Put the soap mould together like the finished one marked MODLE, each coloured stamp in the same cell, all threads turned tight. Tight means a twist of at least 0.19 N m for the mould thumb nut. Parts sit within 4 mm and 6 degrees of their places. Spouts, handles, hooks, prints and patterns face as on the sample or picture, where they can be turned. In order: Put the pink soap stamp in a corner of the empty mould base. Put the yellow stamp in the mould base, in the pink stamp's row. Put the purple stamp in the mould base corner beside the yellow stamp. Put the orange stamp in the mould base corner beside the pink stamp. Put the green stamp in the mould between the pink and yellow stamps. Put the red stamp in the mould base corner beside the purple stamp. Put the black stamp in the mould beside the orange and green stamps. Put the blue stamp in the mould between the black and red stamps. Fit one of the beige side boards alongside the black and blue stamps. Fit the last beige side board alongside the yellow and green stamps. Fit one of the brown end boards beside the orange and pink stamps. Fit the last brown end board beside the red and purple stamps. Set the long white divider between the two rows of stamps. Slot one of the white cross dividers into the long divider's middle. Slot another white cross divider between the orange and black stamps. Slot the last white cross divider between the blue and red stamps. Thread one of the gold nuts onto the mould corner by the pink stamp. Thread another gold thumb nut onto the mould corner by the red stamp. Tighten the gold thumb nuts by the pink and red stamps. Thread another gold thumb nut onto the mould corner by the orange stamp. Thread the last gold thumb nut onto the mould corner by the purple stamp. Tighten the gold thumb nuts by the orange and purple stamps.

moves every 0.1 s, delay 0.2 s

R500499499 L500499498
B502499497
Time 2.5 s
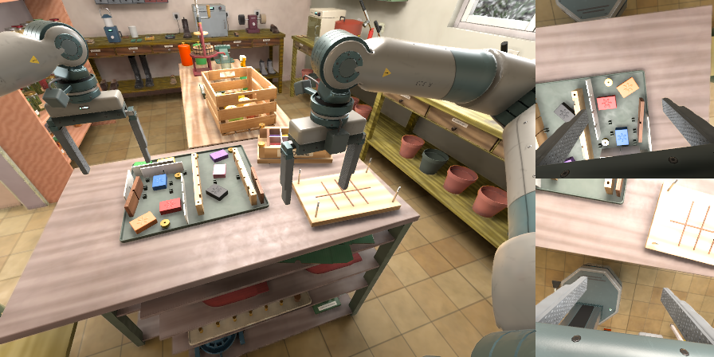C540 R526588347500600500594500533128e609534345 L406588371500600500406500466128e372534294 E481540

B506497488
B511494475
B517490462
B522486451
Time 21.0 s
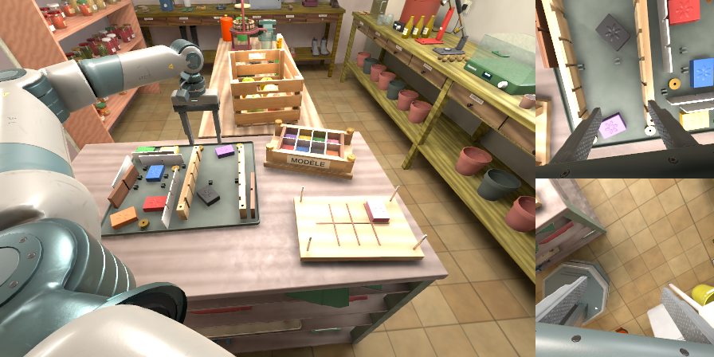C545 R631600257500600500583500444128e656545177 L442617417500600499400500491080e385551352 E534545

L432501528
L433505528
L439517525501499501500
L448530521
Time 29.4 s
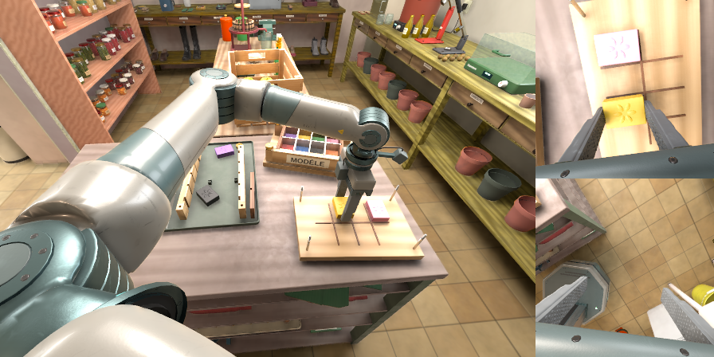C545 R631600257500600500583500444128e655544177 L553635359500600500501500400065e470557375 E534545

hold
hold
hold
L497501499
L496503498
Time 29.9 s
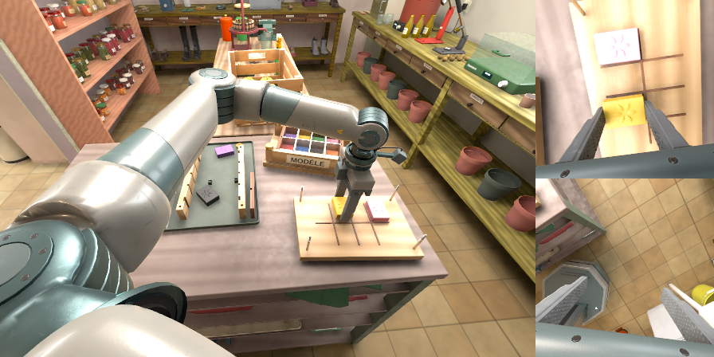C545 R631600257500600500583500444128e655544177 L552635359500600500501500400065e469557375 E534545

L496504497
L497504497
L498504498
L498504499500500500510
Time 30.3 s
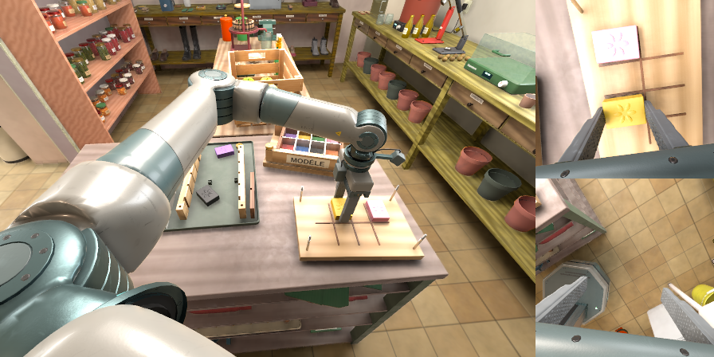C545 R631600257500600500583500444128e655544177 L552636358500600500502500400065e469558375 E534545

L498503499500500500509
hold
hold
L499499500
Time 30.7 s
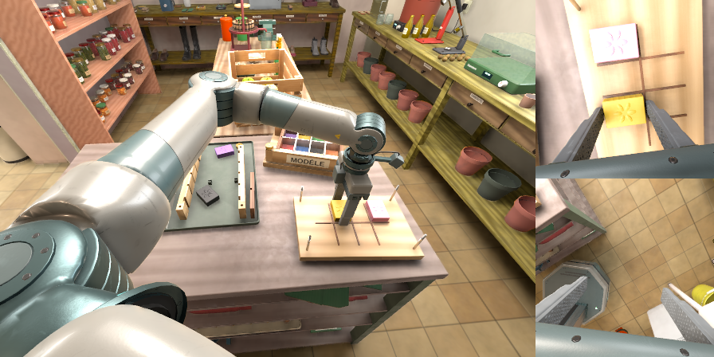C545 R631600257500600500583500444128e655544177 L551637358500600500502500400074e469559375 E534545

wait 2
L499493500
L498485500
L497469501500502500500
L494457503500503500500
L484453512500507500500
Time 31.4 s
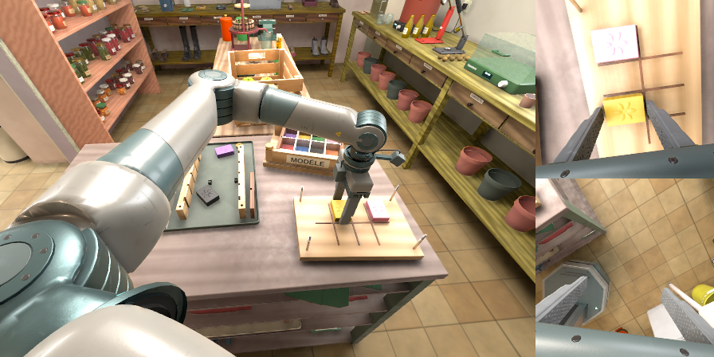C545 R631600257500600500583500444128e655544177 L551634358500600500501500400074e468557375 E534545

L471457522500510500500
L458469532500514500500e457481504
Re500499502 L450479538500517500500
L445488542500518500500e445492500
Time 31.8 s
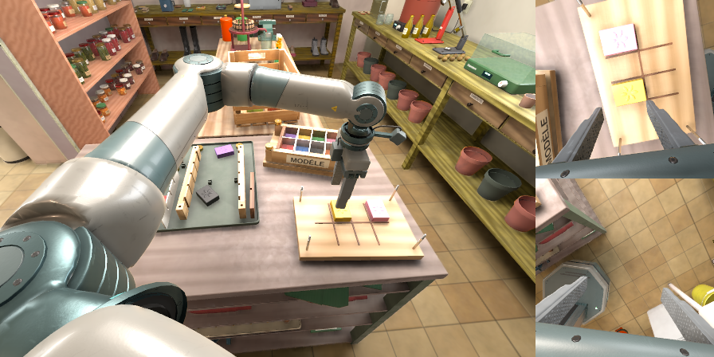C545 R631600257500600500583500444128e655545177 L544620364500600500491500400074e460550376 E534545

L443495543500519501500
L443497544500519501500
L444498544500519500500
L443500544500520500500
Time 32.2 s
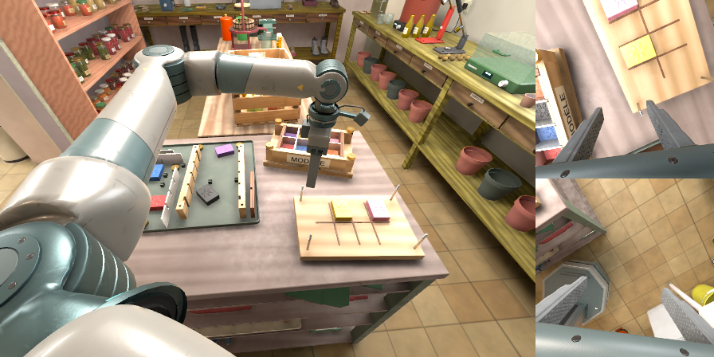C545 R631599257500600500583500444128e655544177 L524616380500600500467500405074e441546376 E534545

L443500544500520500500
L443499544500520501500e460501491
L444499543500520501500e463499490
L444499543500520500500e467498490
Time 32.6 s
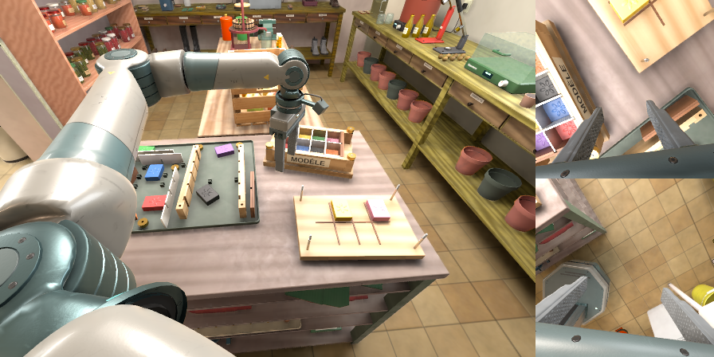C545 R631599257500600500583500444128e656544176 L508616392500600499449500414074e425548373 E534545

L443501543500520500500
L444499544501520500500
L444498544501520500500
L444499544501520500500
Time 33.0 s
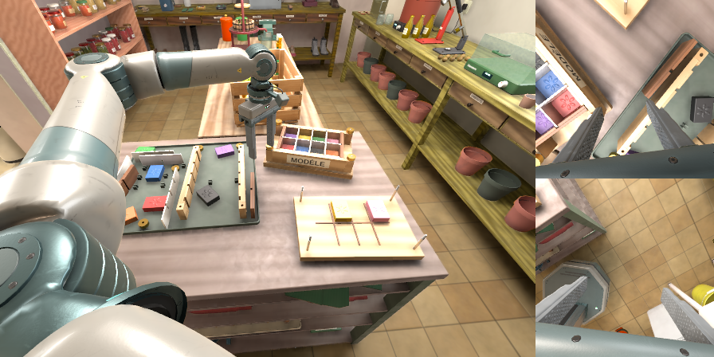C545 R631599257500600500583500444128e656544176 L490617407500600499431499427074e413548369 E534545

L443500543500519501500
L444503543500519501500
L446508541501519501500
L453520536501517500500e495506498
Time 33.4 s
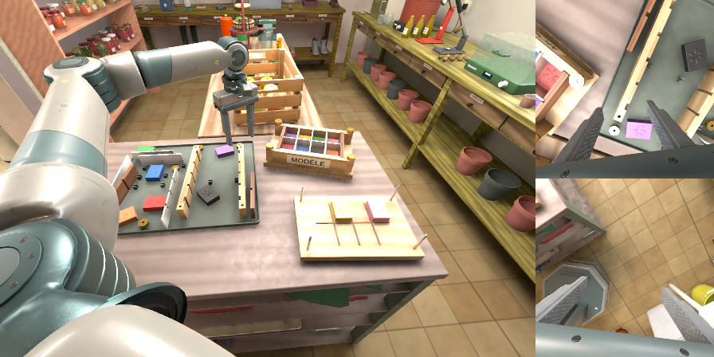C545 R631599257500600500583500444128e656544177 L469617423500600499415499447074e407550366 E534545

L462531529501513500500e499508500
L475538518501509500500
L488539509
L496532502
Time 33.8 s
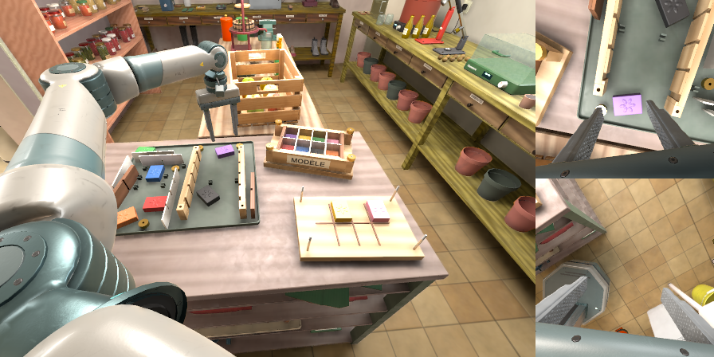C545 R631600257500600500583500444128e656544176 L458626432500600499409500459074e406552366 E534545

L499522500
L500511499
L500504499
hold
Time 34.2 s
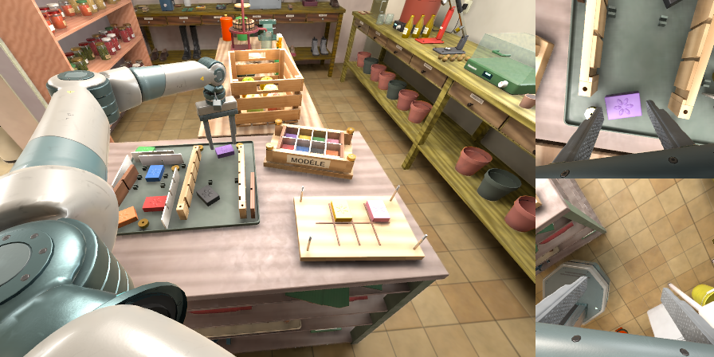C545 R631600257500600500583500444128e656544176 L457635433500600500408500461074e406555366 E534545

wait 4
L501498499
hold
hold
L501503498500501500500
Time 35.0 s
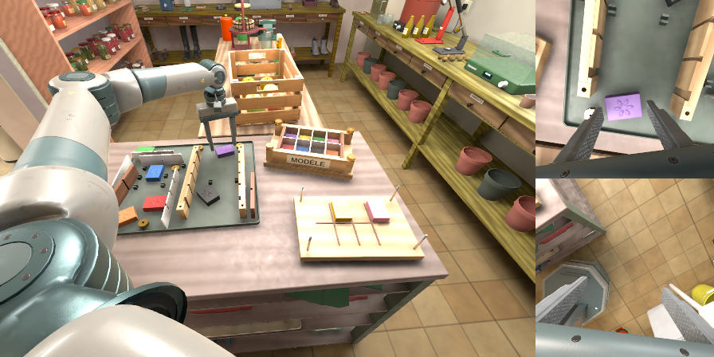C545 R631600257500600500583500444128e656544176 L457635433500600500408500461074e406556366 E534545

L502508498
L502515498
L501518498
L500517498
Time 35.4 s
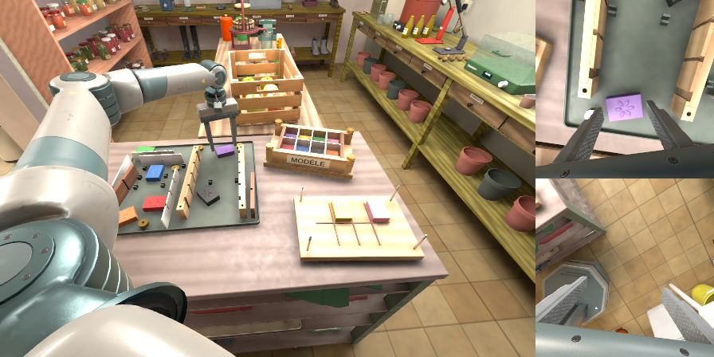C545 R631600257500600500583500444128e656544177 L458637433500600500408500461074e407556366 E534545

L500513498
L500507499
hold
hold
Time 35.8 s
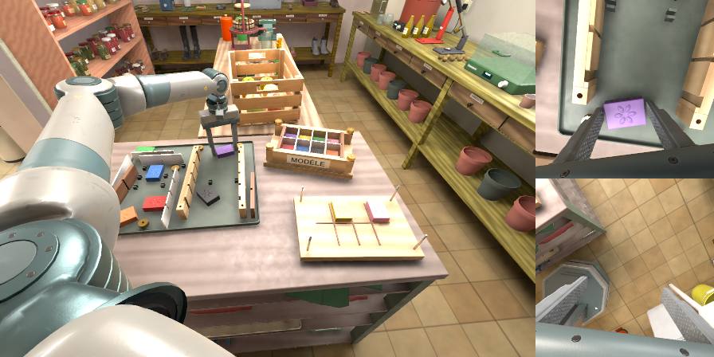C545 R631600257500600500583500444128e656544176 L458642433500600500408500461074e407558366 E534545

L500499499500500500487
hold
hold
hold
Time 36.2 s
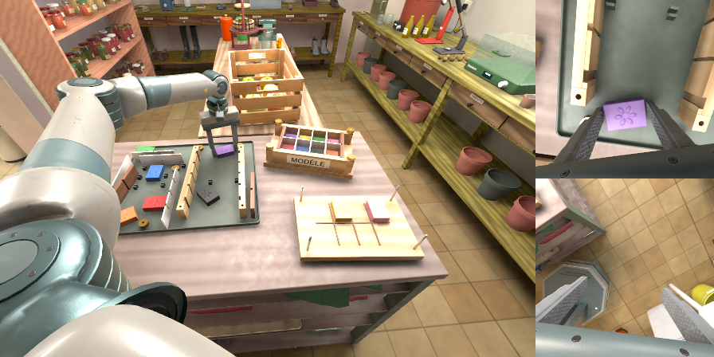C545 R631600257500600500583500444128e656544176 L458643433500600500408500461065e407559366 E534545

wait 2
L500492499
L500484499
L500467499
L500453498
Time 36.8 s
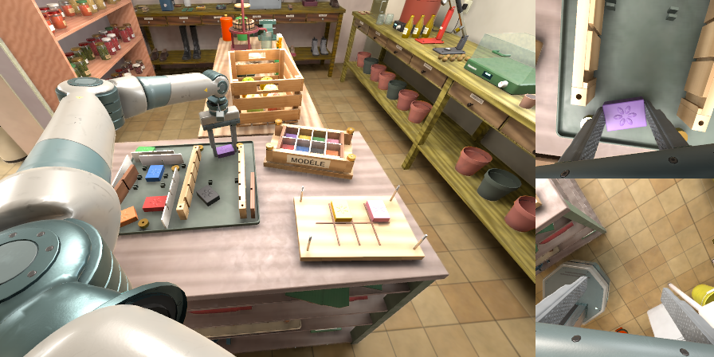C545 R631600257500600500583500444128e656544176 L458641433500600499408500461065e407558366 E534545

L505443494500497500500
L512442487500494500500
L525451476499489500500
L535464467499485500500e505484502
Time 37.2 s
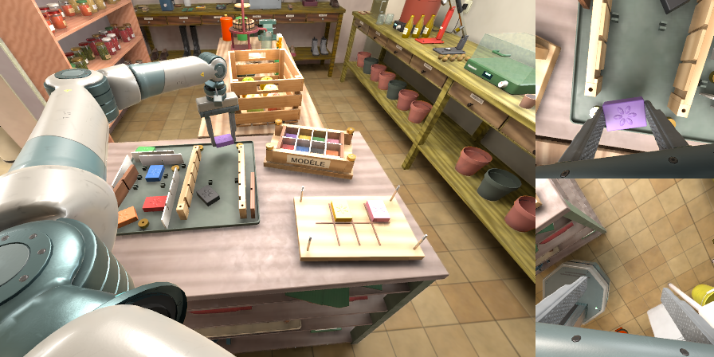C545 R631600257500600500583500444128e656544176 L459625431500600500409500459065e405553365 E534545

L544478459499482500500e508491504
L549487454500480500500e511492505
L552493451500479500500
L552497450500479500500
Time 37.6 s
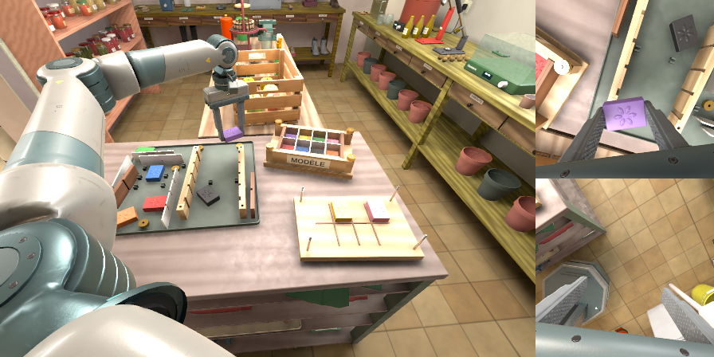C545 R631600257500600500583500444128e656544176 L474616418500600500420500440065e406549366 E534545

L553498450500479500500
L553499450499479499500
L553499451499478499500
L553499451499478499500
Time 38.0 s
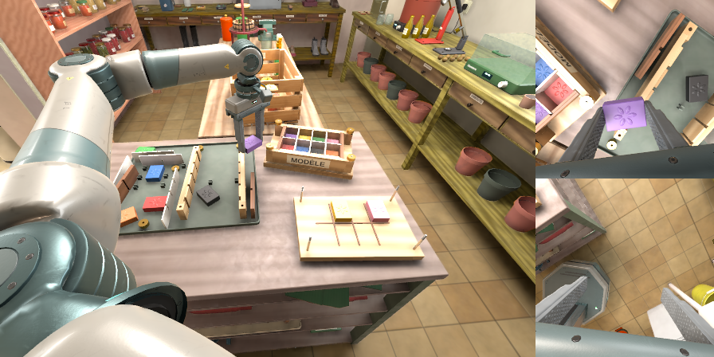C545 R631600257500600500583500444128e656544177 L492616402499600500436500423065e412548369 E534545

L553499450500478500500e538496512
L553499450500478500500
L553498450500478500500
L552498451500478499500
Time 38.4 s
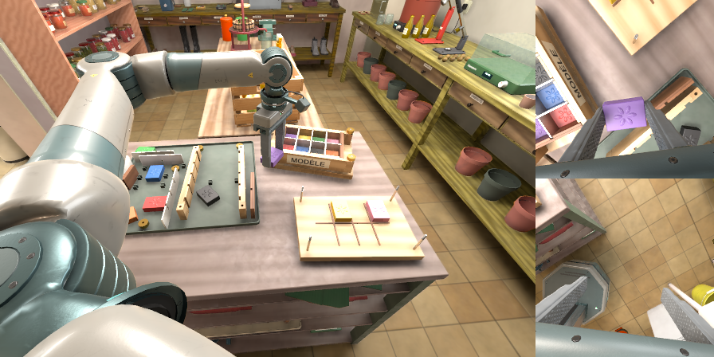C545 R631599257500600500583500444128e656544177 L510615386499600500458500409065e424547373 E534545

L552499451500478499500
L552501451500478499500
L550506452500479500500e557500505
L547513456500481500500
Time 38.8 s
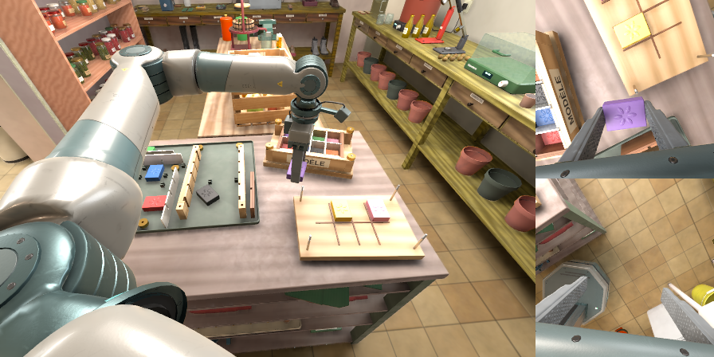C545 R631599257500600500583500444128e656544177 L527615370500600500482500402065e440547376 E534545

L537525465500484500500
L526534475499488499500
L513538486
L505537493500496499500
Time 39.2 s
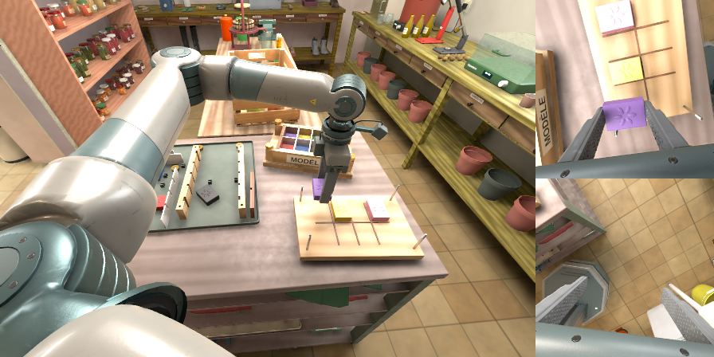C545 R631599257500600500583500444128e655544177 L539624359499600500499500400065e456549377 E534545

L500529498
L499521499
hold
L499504500
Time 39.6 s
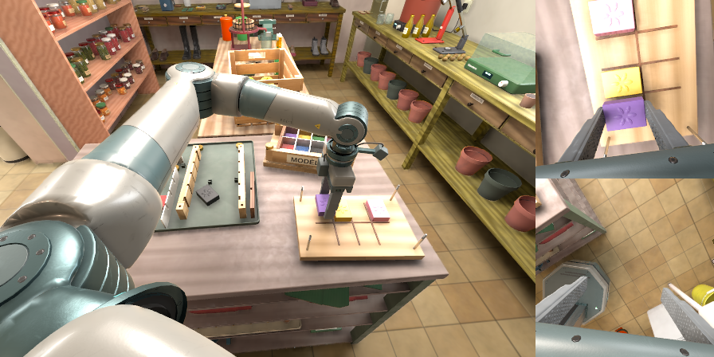C545 R631599257500600500583500444128e655544176 L540633358500600500501500400065e458556376 E534545

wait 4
L498499500
L497499500
hold
hold
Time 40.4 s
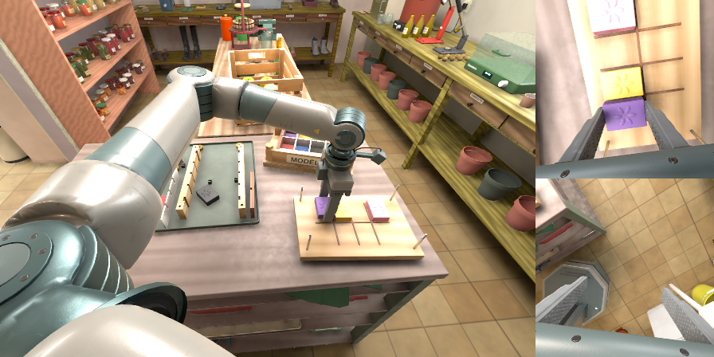C545 R631599257500600500583500444128e655544177 L540634358500600500501500400065e458557376 E534545

hold
L499499500
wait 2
L498501499
L497503498
L497505497
